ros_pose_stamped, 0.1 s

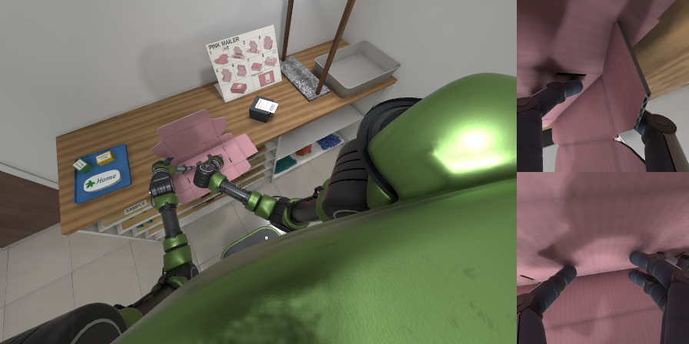R 586 -13 822, 68 16 -71, -13 99 10, 60, tips 0 -40 145, 12 38 146, -12 37 147. L 649 115 835, 57 -46 -68, 80 50 33, 49, tips 0 12 146, 12 -31 146, -12 -77 146. Base. Camera 83 -28 1594, 38 -21 -90, -48 -87 0
right_pose: {position: {x: 0.5858, y: -0.0128, z: 0.8223}, orientation: {x: -0.045, y: 0.924, z: 0.070, w: 0.372}}
right_gripper: {position: 0.0600}
right_thumb: {thumb_x: 0.0000, thumb_y: -0.0395, thumb_z: 0.1454}
right_index: {index_x: 0.0115, index_y: 0.0381, index_z: 0.1465}
right_middle: {middle_x: -0.0115, middle_y: 0.0371, middle_z: 0.1468}
left_pose: {position: {x: 0.6491, y: 0.1154, z: 0.8348}, orientation: {x: 0.497, y: 0.769, z: -0.041, w: 0.400}}
left_gripper: {position: 0.0488}
left_thumb: {thumb_x: 0.0000, thumb_y: 0.0119, thumb_z: 0.1459}
left_index: {index_x: 0.0115, index_y: -0.0309, index_z: 0.1460}
left_middle: {middle_x: -0.0115, middle_y: -0.0771, middle_z: 0.1459}
base: {forward: 0.0000, left: 0.0000, turn_left: 0.000}

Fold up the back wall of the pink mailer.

right_pose: {position: {x: 0.5859, y: -0.0133, z: 0.8116}, orientation: {x: -0.041, y: 0.926, z: 0.079, w: 0.366}}
right_gripper: {position: 0.0619}
right_thumb: {thumb_x: 0.0000, thumb_y: -0.0414, thumb_z: 0.1463}
right_index: {index_x: 0.0115, index_y: 0.0377, index_z: 0.1470}
right_middle: {middle_x: -0.0115, middle_y: 0.0374, middle_z: 0.1469}
left_pose: {position: {x: 0.6469, y: 0.1153, z: 0.8273}, orientation: {x: 0.499, y: 0.769, z: -0.033, w: 0.399}}
left_gripper: {position: 0.0327}
left_thumb: {thumb_x: 0.0000, thumb_y: -0.0081, thumb_z: 0.1319}
left_index: {index_x: 0.0115, index_y: -0.0358, index_z: 0.1456}
left_middle: {middle_x: -0.0115, middle_y: -0.0731, middle_z: 0.1479}
base: {forward: -0.0001, left: 0.0000, turn_left: 0.000}
